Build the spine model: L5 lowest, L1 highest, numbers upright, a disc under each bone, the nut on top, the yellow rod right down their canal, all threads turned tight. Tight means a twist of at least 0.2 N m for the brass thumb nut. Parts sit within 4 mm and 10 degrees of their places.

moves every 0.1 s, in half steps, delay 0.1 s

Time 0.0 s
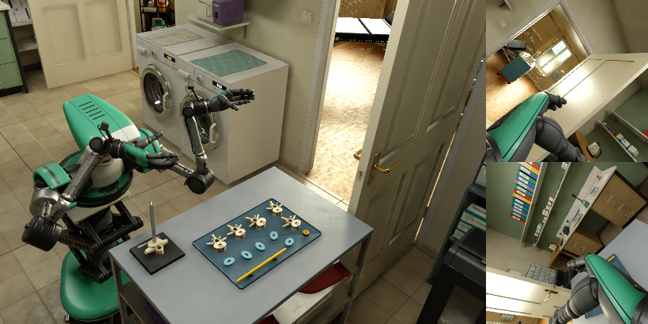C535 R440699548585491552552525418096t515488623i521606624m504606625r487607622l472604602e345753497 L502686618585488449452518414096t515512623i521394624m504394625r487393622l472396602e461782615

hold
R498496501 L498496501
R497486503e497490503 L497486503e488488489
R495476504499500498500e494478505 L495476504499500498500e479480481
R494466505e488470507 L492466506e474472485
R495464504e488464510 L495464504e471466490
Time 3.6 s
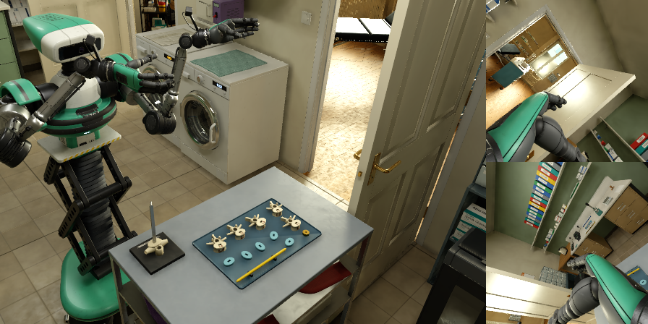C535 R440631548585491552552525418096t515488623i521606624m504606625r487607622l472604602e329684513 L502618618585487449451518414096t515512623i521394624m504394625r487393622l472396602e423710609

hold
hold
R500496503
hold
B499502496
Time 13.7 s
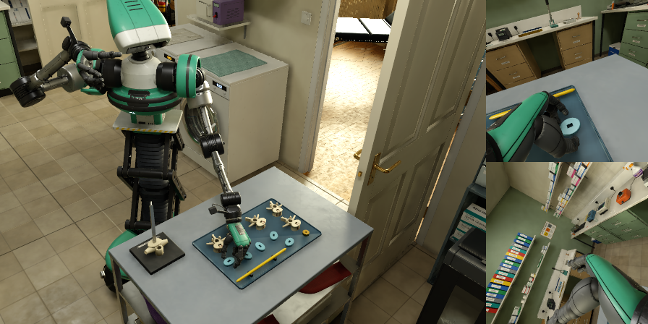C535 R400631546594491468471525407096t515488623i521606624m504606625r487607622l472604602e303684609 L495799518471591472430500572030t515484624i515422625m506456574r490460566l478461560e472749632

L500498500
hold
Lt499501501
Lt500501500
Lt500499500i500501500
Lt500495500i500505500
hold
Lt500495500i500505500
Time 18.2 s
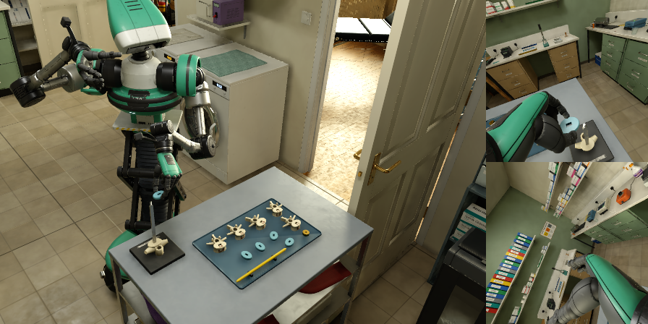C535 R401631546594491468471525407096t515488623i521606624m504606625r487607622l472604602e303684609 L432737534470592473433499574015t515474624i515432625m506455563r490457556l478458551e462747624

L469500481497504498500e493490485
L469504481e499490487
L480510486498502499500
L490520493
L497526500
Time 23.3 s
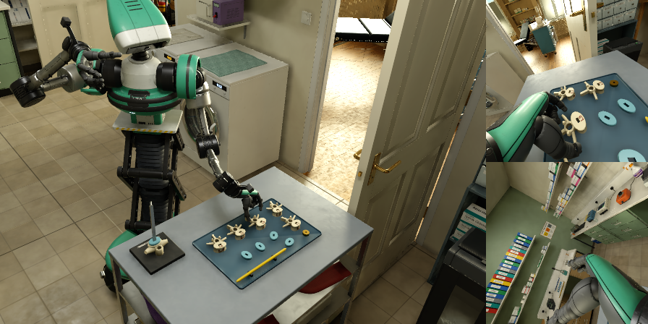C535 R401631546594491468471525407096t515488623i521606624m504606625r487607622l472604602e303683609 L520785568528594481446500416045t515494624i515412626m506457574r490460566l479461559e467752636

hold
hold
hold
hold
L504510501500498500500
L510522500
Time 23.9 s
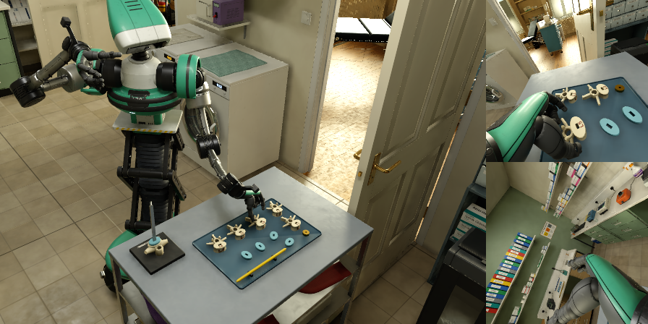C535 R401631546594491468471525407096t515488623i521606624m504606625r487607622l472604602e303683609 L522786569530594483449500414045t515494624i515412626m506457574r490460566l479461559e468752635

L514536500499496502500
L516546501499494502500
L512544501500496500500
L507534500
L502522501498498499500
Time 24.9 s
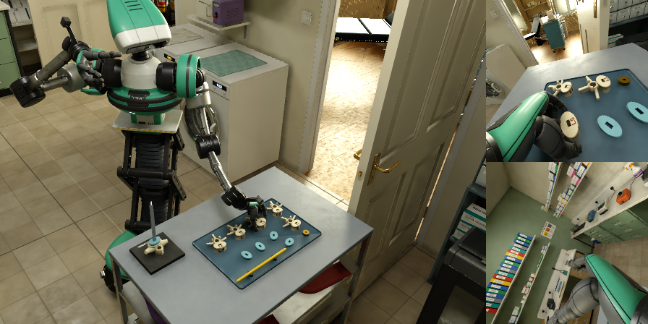C535 R401631546594491468471525407096t515488623i521606624m504606625r487607622l472604602e303683609 L525799569530594483453500412045t515494624i515412626m506457574r490460566l479461559e468751634

Lt500498500i500502500
Lt500496500i500504500
Lt500496500i500504500
Lt500496500i500504500
Lt500496500i500504500
Li500505500
Lt500497500i500505500
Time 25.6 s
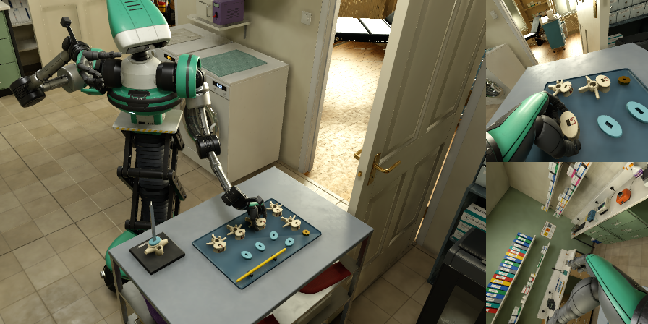C535 R401631546594491468471525407096t515488623i521606624m504606625r487607622l472604602e303683609 L525799569530594483453500412036t515488624i515419626m506457574r490460566l479461559e468751634

Lt500497500i500505500
Lt500496500i500505500
Lt500501500i500501500
Lt500490499i501511498m500500499r500500499l500500499
Lt501479496i502521495m500500497r500500497l500500498
L500496500t502470493i503528492l500500497
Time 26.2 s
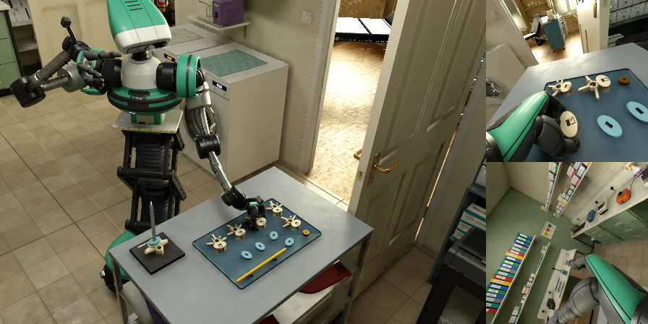C535 R401631546594491468471525407096t515488623i521606624m504606625r487607622l472604602e303683609 L525799569530594483453500412030t515486624i515424625m506457574r490460566l479461559e468751634

L500482500m500500497r500500497
L499466502500502500500t502470493i504529492m500500497r500500497l501499498
L494448498500508500500m500500497r500500497l501499498
L485438494500516500500m500500497r500500497l501499498
L470446487500532500500
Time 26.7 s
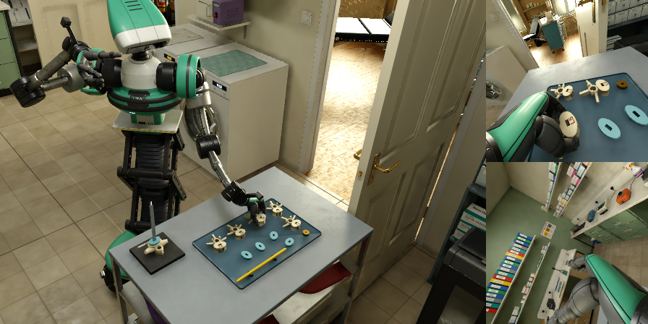C535 R401631546594491468471525407096t515488623i521606624m504606625r487607622l472604602e303683609 L524790569529594482449500414029t515484624i514425625m506457568r490460561l479460555e468752636

L458462480500546500500i505528492m500500497r500499497l500500498
L452470478500554500500e506516541
L450470477500556500500m500500497l500500498e512512542
L450470477500556500500
L451470476500554500500m500499498r499499499l500499499
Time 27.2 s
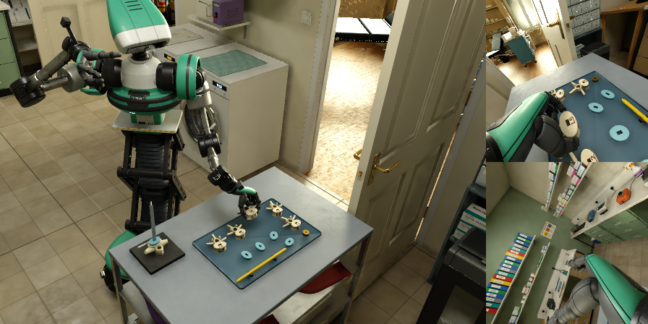C535 R401630546594491468471525407096t515488623i521606624m504606625r487607622l472604602e303683609 L512780563519594471416500445029t515484624i515425625m506457564r490459558l479460552e469756646

L451472476500554500500
L451472476499556502500
L451472476499556502500r500499499l500499499
L450470477500556500500e525496520
L453470477500556500500e528494515
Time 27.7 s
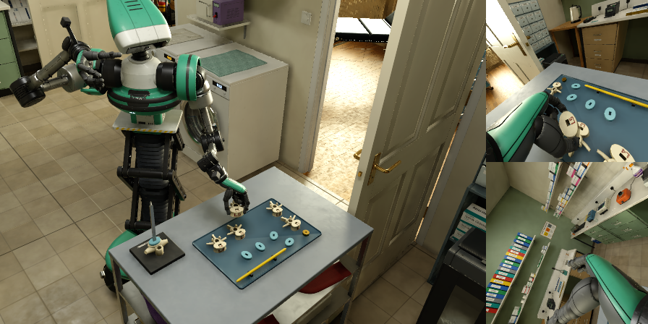C535 R400631546594491468471525407096t515488623i521606624m504606625r487607622l472604602e303683609 L497772556502594466400500495029t515484624i516425625m506456563r490458556l478458551e473756653

L452470474499556502500e528494510
L452470474499554502500e524492504
L451470476499554502500e523490499
L451470473499556502500e523488494
L452470474499556502500e525486488
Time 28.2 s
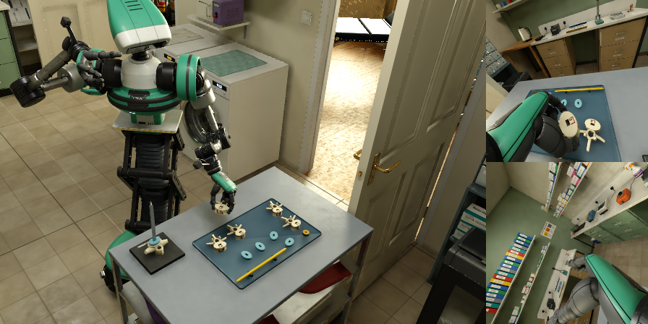C535 R400631546594491468471525407096t515488623i521606624m504606625r487607622l472604602e303684609 L482764548483594471414500551029t515484624i516425625m506456563r490458556l478458551e480754653

L452468474499556502500
L451470473499554502500
L452470471499554502500
L452468471499556502500
L452470471500556503500
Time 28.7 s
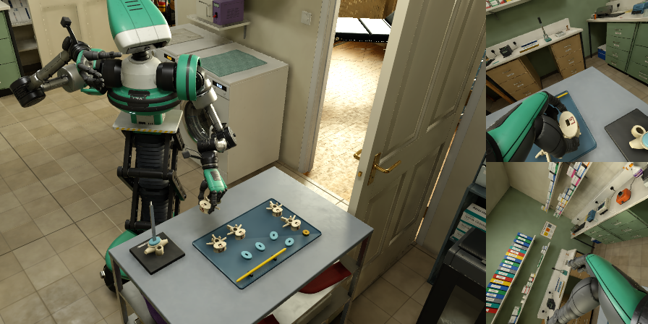C535 R401631546594491468471525407096t515488623i521606624m504606625r487607622l472604602e303683609 L467756542470594483451500587029t515484624i516425625m506456563r490458556l478458551e485749646

L451470473500554503500
L449468472499554502500
L450468470499556502500
L450470470499556502500
L449470472500554500500
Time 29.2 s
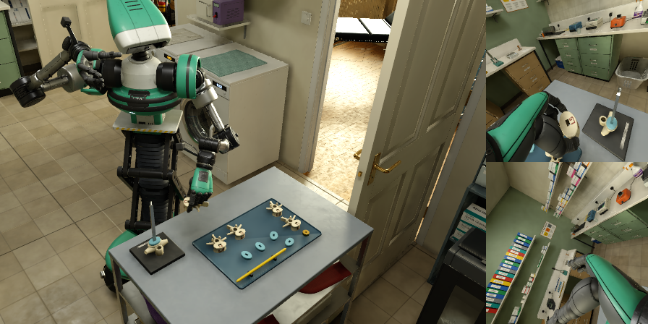C535 R401631546594491468471525407096t515488623i521606624m504606625r487607622l472604602e303683609 L453748535466594501502500600029t515484624i516425625m506456563r490458556l478458551e486742632

L449468472502554501500
L447468470500554503500
L446468472499554502500
L446470472499554502500
L448470473499554502500
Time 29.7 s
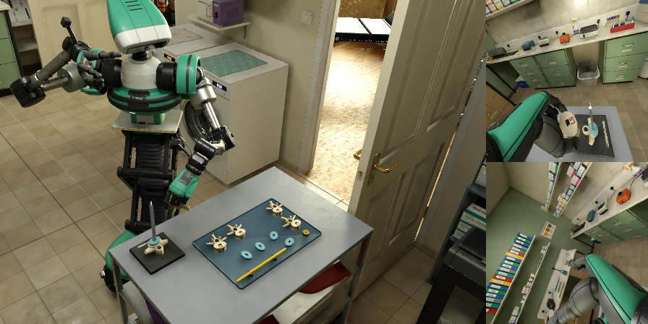C535 R401631546594491468471525408096t515488623i521606624m504606625r487607622l472604602e303683609 L439740527471594518552500586029t515484624i516425625m506456563r490458556l478458551e479730614

L453472477500550500500
L465480483500536500500
L478486489499522502500
L491492496
L498496499498502499500
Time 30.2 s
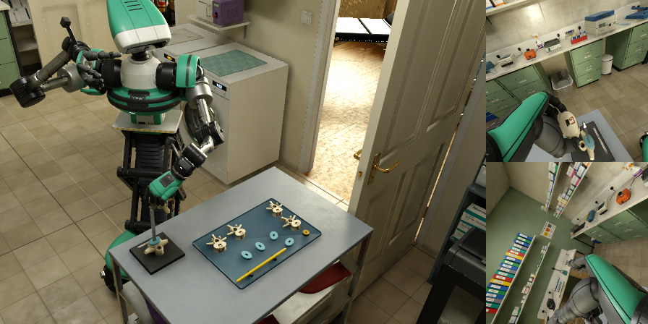C535 R400631546594491468471525408096t515488623i521606624m504606625r487607622l472604602e303683609 L431735524477594526575500567029t515484624i516425625m506456563r490458556l478458551e471719603

hold
hold
L495500507
L489502512498500499500
L481506521498504496500
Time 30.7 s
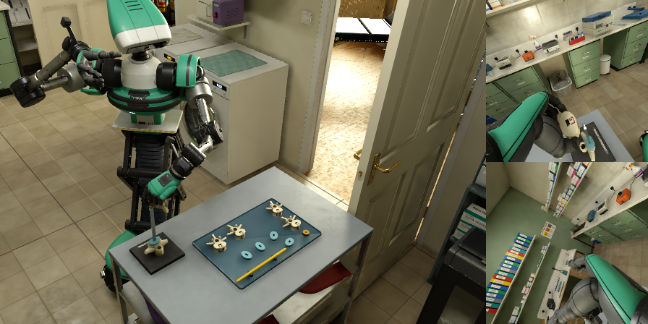C535 R400631546594491468471525407096t515488623i521606624m504606625r487607622l472604602e303684609 L430736525478594525575500566029t515484624i516425625m506456563r490458556l478458551e471720604

L476508527496504495500
L479512522498504496500
L489516512t503470493i503528492m500499500r500499500
L497520505
L499526502
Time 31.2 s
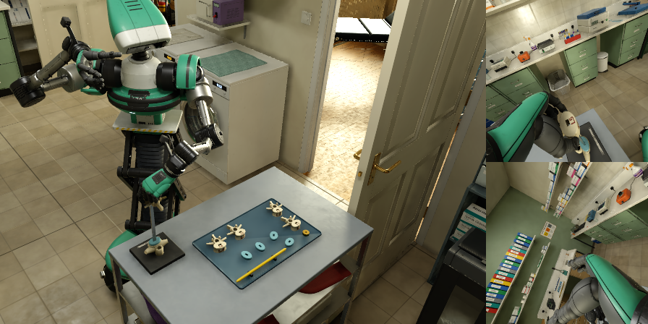C535 R400631546594491468471525407096t515488623i521606624m504606625r487607622l472604602e303684609 L426739529481595524577499564029t516484624i515425625m506455563r490457556l478458551e471725607

L500532500
L500538500
L500548500
L500562503
L500568503
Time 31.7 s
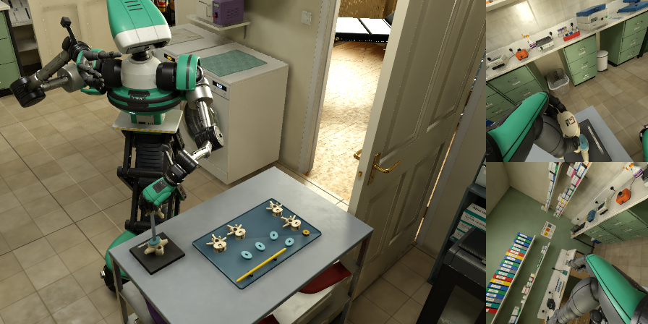C535 R400631546594491468471525407096t515488623i521606624m504606625r487607622l472604602e303683609 L426752529481595525577499564029t516484624i515425625m506455563r490457556l478458551e471729610

L500572500
L500572500498500499500
L499572502
L499572502
L499572502
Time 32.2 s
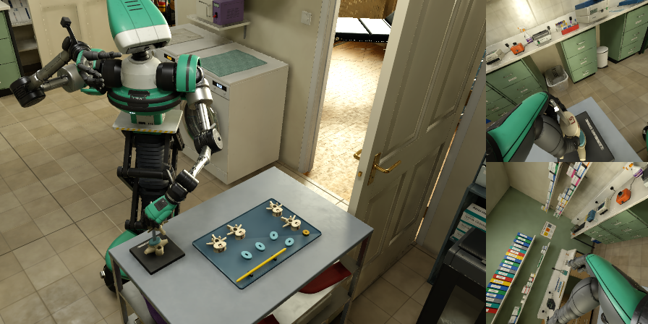C535 R401631546594491468471525407096t515488623i521606624m504606625r487607622l472604602e303683609 L426772529481595524577499564029t516484624i515425625m506455563r490457556l478458551e469734613

L500564503
L500554503
L499536502
L499520502
hold
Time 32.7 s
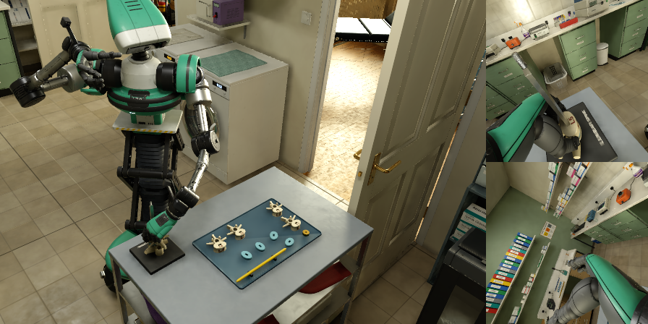C535 R401631546594491468471525407096t515488623i521606624m504606625r487607622l472604602e303683609 L426784529481595524577499564029t516484624i515425625m506455563r490457556l478458551e466736613

hold
hold
L500498500t501477495i503522495
L500496500t500492499i501507499
L500494500t500501500i500499500
L501490498t500501500i500499500
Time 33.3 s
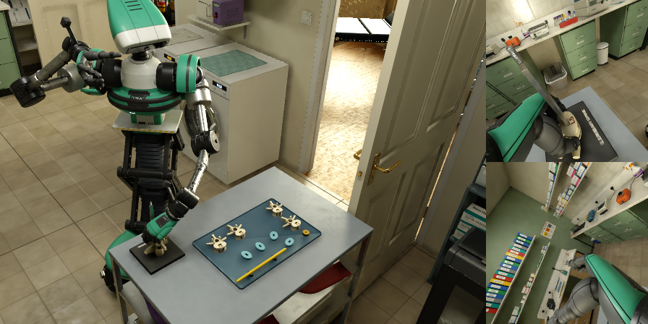C535 R401631546594491468471525407096t515488623i521606624m504606625r487607622l472604602e303684609 L426784529482595524577499564031t516485624i515424625m506455563r490457556l478458551e466736613

L506478495t500502500i500499500
L512464486t500502500i500498500
L525450471t500505500i500495500m500501502r500501501l500501501
L538446460500498500500t500507500i500491500m500501505r500500503
L553456466502488501500t500505500i500493500m500500506r500502506l501502505
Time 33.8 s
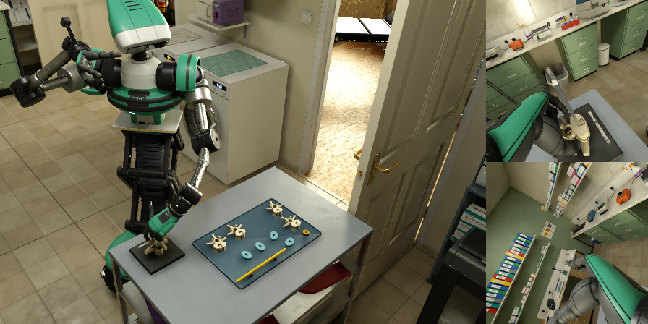C535 R400631546594491468471525407096t515488623i521606624m504606625r487607622l472604602e303683609 L432773522481595524576499565041t515492624i515416625m506456566r490457558l478459552e467729608

L564474482502476501500m500500506r500501504l501501504
L578496504502460501500m500500505r500503504l501501506
L586510526502448501500m500501505r500502503
L591516537500444503500r500501503l500501504
L590514539500444503500r500500502l500500502
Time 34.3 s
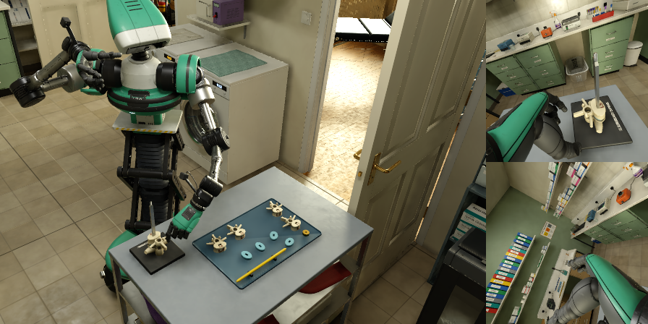C535 R401631546594491468471525407096t515488623i521606624m504606625r487607622l472604602e303684609 L454774526471595514541499591043t516493624i515414625m506456574r490460564l479461559e481737621

L588514538502444501500l500500501
L587514536502444501500r500499501
L587516536500444503500
L587516536500444503500
L587514536500444503500
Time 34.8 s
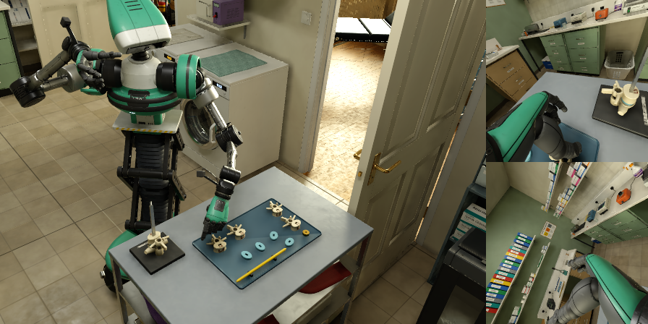C535 R400631546594491468471525407096t515488623i521606624m504606625r487607622l472604602e303684609 L476777535465594499494499600043t516493624i515414625m506456574r490460566l479461560e491744643

L587514536499444502500
L587514536499444502500
L585516535500444503500
L585516535500442500500
L584516537500442500500
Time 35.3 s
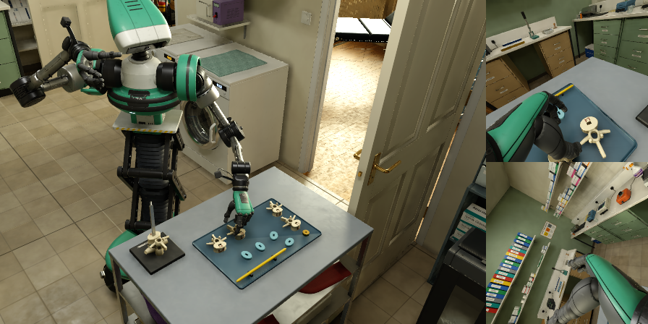C535 R401631546594491468471525407096t515488623i521606624m504606625r487607622l472604602e303684609 L500781544469593479443500582043t516493624i515414625m506456574r490460566l479461560e491748658

L584516537499444502500
L584518537499444502500
L582518536500442500500
L581516535500442500500
L579516534500444500500
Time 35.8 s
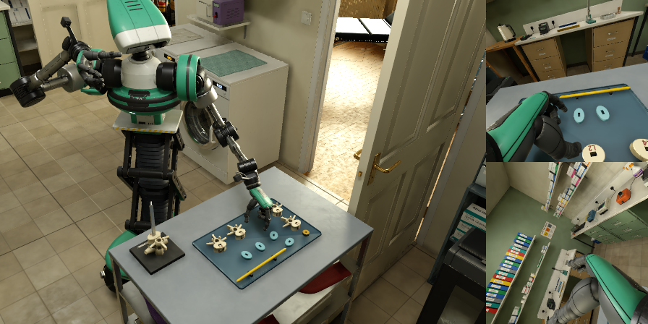C535 R401631546594491468471525407096t515488623i521606624m504606625r487607622l472604602e303684609 L526785554485592463407500537043t516493624i515414625m506456574r490460566l479461560e484753663

L574516530500448500500
L554514521500462500500
L532510513500476500500
L514506508500488500500
hold
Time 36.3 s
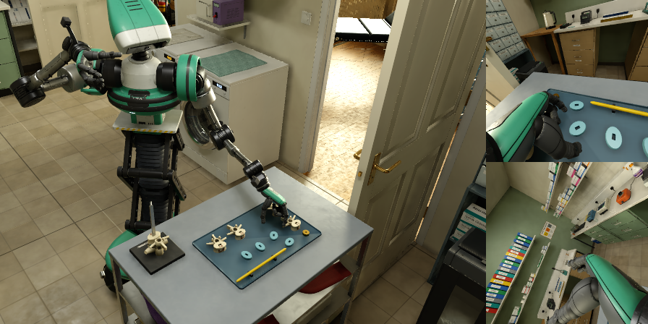C535 R401631546594491468471525407096t515488623i521606624m504606625r487607622l472604602e303683609 L537787559495591459401500512043t516493624i515414625m506456574r490460566l479461560e481754660

hold
hold
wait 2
L500500497
hold
hold
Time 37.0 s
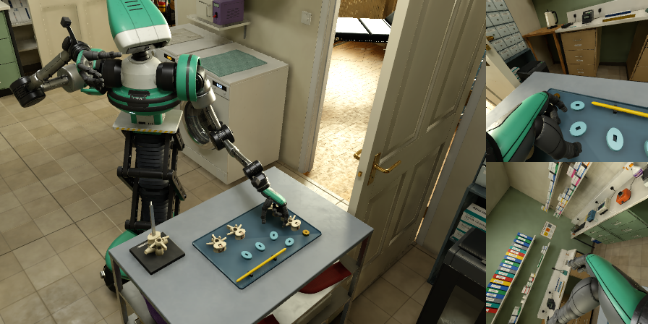C535 R401631546594491468471525407096t515488623i521606624m504606625r487607622l472604602e303683609 L537787558495591459401500512043t516493624i515414625m506456574r490460566l479461560e481754659

hold
L501510496500498500500t499496500i500506500
L501522491501496498500
L502536487501494498500t499496500i500505500
L503544482500494500500t500496500i500504500
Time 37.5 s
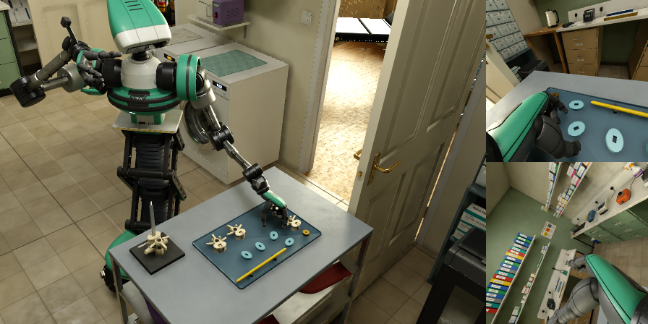C535 R401631546594491468471525407096t515488623i521606624m504606625r487607622l472604602e303683609 L538792556496591460400500509037t515490624i515419625m506456574r490460566l479461560e480755657

L502542487
L501532496t500497500
L502522501t500501500
L500512503t501495500i501507500m500500499l500500499
L499506502t501488499i501513499m500500497r500500497l500500497
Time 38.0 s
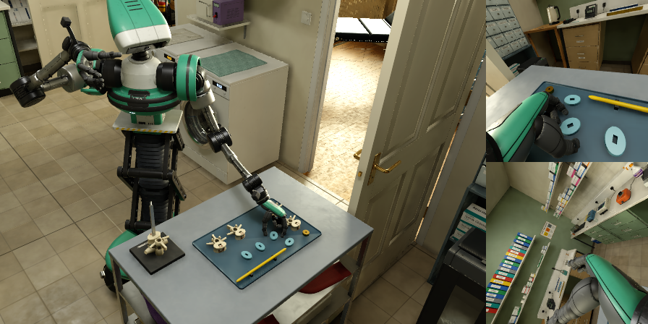C535 R400630546594491468471525407096t515488623i521606624m504606625r487607622l472604602e303683609 L538799555497591459400500508032t515487624i515423625m506456574r490460566l479461559e479755654

Lt500486498i501512498l501500497
Lt500489499i501505499m500500497r500500497
Lt498504501i499491501m500500502r500500502l500500502
L502504501t498508501i499487501r500500502l500500502
Lt498509501i499489501m500500503
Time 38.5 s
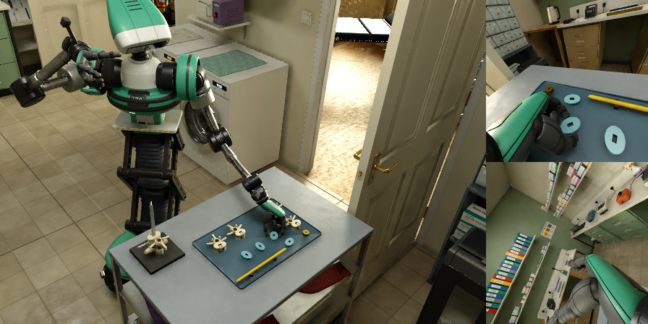C535 R400630546594491468471525407096t515488623i521606624m504606625r487607622l472604602e303684609 L538799554497591459400500508025t516481624i515424625m506456573r490460565l479461558e479755654

Lt498509500i499492500r500500502l500500501
Lt499496500i500503500
Lt499494500
Lt499494500
Lt499495500i500505500
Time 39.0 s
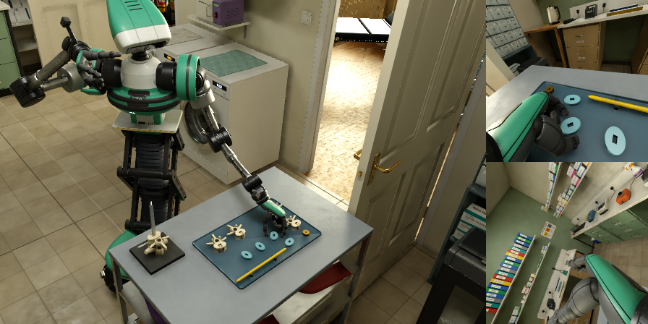C535 R400630546594491468471525407096t515488623i521606624m504606625r487607622l472604602e303684609 L538799554497591459400500508025t516481625i515425625m507456574r490460566l479461559e479755654

Lt499495500i500505500
hold
Lt499495500i500505500
Lt499494499i500505500
Lt499494499i500505500
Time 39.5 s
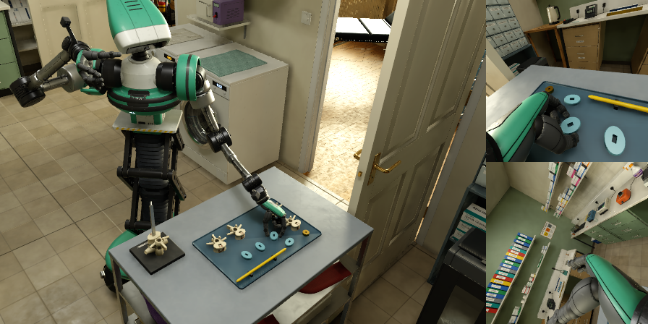C535 R400630546594491468471525407096t515488623i521606624m504606625r487607622l472604602e303684609 L538799554497591459400500508018t517477625i515431626m507456574r490460566l479461559e479755654

Lt498494499i500505500
Lt499495499i500505499r500500499
Lt500488497i501511497m500500497r500500497l500500498
Lt501482495i502517495l501500497
Lm500500497r500500497
L499502502t501482496m500500497r500500497l501499497
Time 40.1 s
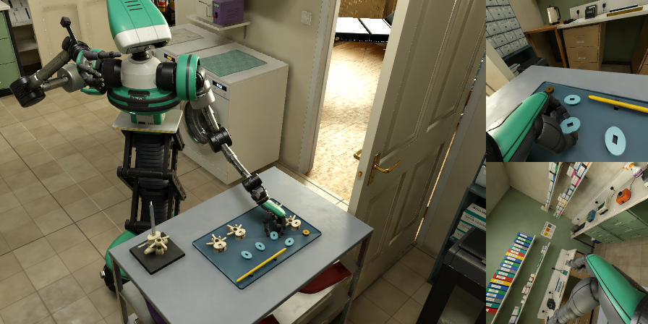C535 R400630546594491468471525407096t515488623i521606624m504606625r487607622l472604602e303684609 L538799554497591459400500508015t516475624i515433625m507456571r490460564l479461557e479755654

L499488502m500500497
L497466500m500500497r500500497l500500498
L487438498500502500500t500486496i502514496m500500497r500500497l500500498
L467424494500508500500t500492498i502509498m500500497l500500498e507498507
L438424488500514500500t500491498m500500497r500499497l500499498e501500508
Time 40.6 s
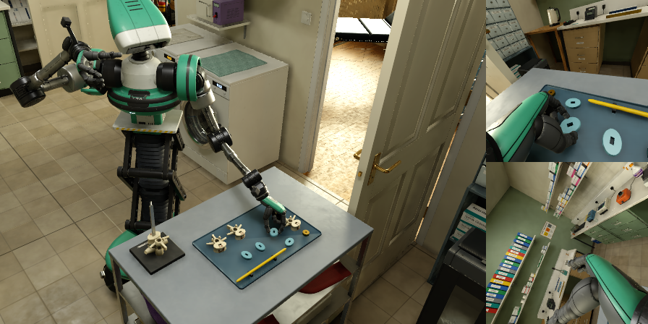C535 R401631546594491468471525407096t515488623i521606624m504606625r487607622l472604602e303683609 L536790554496591459400500509015t516475624i515433625m507456567r491460559l479460554e479755655

L411428484502518501500t501489497i502511497m500500497
L399430480502522501500t501487497i501513497m500499498r499499498l500499499
L397430479500524500500t501485497i501514496r499499499l500499499
L396430481500522500500t501483496i502516495m500499499
L396430481500522503500t501482496i503517495r500498499e493500478
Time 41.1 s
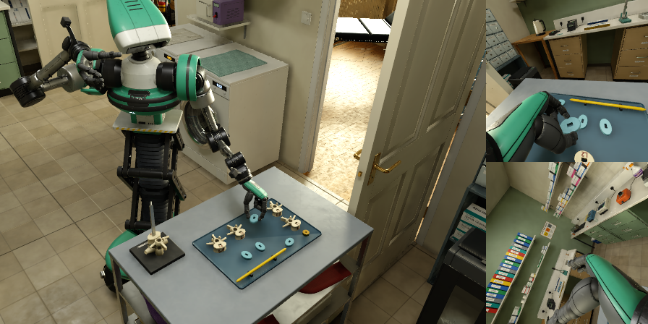C535 R401631546594491468471525407096t515488623i521606624m504606625r487607622l472604602e303683609 L511771550490591461404501527016t516475624i515433625m507455563r490458557l478459551e476756655

L395428480500524503500e496496471
L396430481502524501500
L396428481500522500500
L395430480499522502500
L397432479500524503500
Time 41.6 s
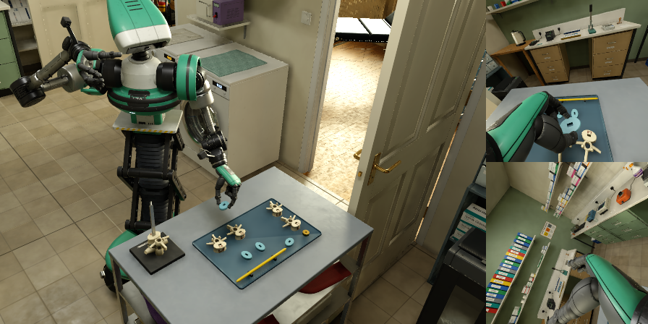C535 R401630546594491468471525407096t515488623i521606624m504606625r487607622l472604602e303683609 L483751545482591464411500546016t516475625i515433625m507455563r490457556l478458551e472754644

L397436479502524501500
L399446480500522500500
L399462483500520500500e473484454
L399476483500518503500e472486463
L402488483500518503500
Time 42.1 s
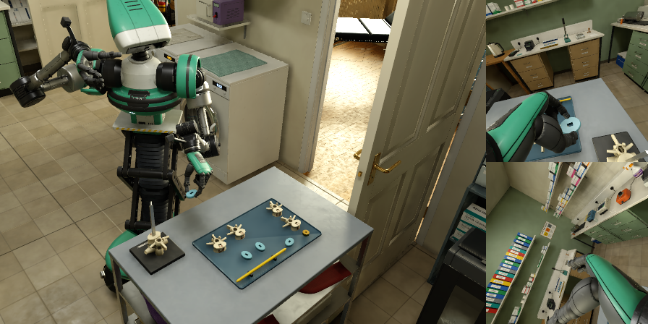C535 R401631546594491468471525407096t515488623i521606624m504606625r487607622l472604602e303683609 L455738540475592469422500562016t516475625i515433625m507455563r490457556l478458551e465750631

L408496482499518502500e485488472
L420500485500516500500e497486476
L444502490500510500500t502482495e494490484
L467500494499506502500
L486500500t502486496i502513496
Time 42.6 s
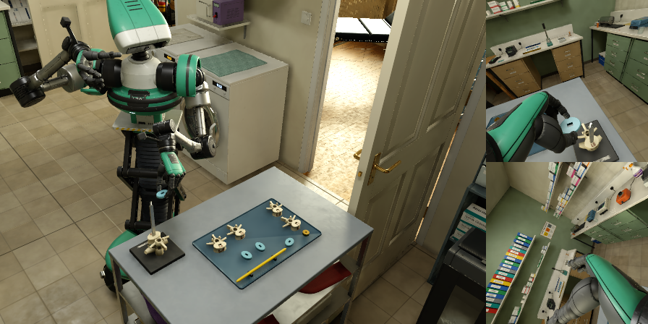C535 R400631546594491468471525407096t515488623i521606624m504606625r487607622l472604602e303683609 L434737536471592472431500572016t516475625i515433625m507455563r490457556l478458551e462748626

Lt502491498i501508498
Lt501492498
hold
Lm500500501
Li501508498
hold
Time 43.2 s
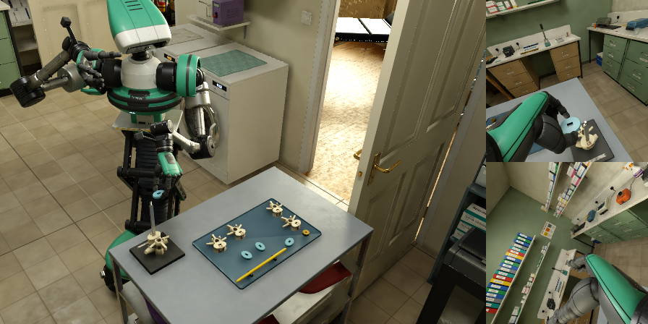C535 R400631546594491468471525407096t515488623i521606624m504606625r487607622l472604602e303683609 L433737536470591472431500573017t517475624i515432625m507455564r490457556l478458551e462748626

hold
L495500497
L490500490
L478498482498500499500e498488482
L471498475497498498500e506480475
L476504478e501486481
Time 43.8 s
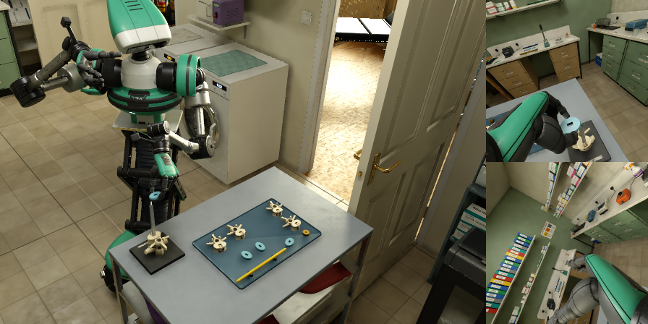C535 R400631546594491468471525407096t515488623i521606624m504606625r487607622l472604602e303684609 L429737532471591471431501572017t517475624i515432625m507455564r490457556l478458551e461745622

L483512486e496496492
L492520494500500500500e498504503
L498524499
L500532503
L500540503
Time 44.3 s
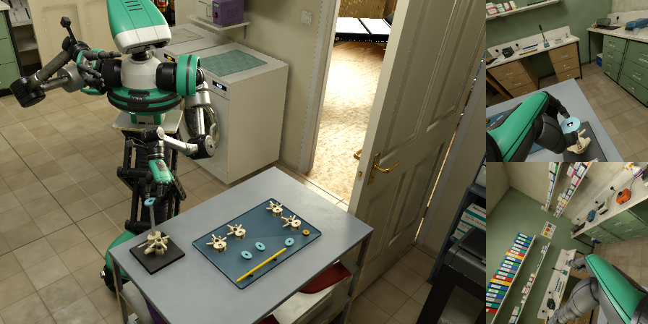C535 R401630546594491468471525407096t515488623i521606624m504606625r487607622l472604602e303684609 L426744530472591471431501572017t517475624i515432625m507455564r490457556l478458551e461746623

L500550500
L500564500t499492498i501510498r500500501
L500572503i501509498
L500574503
L500576503t500491499i502510498
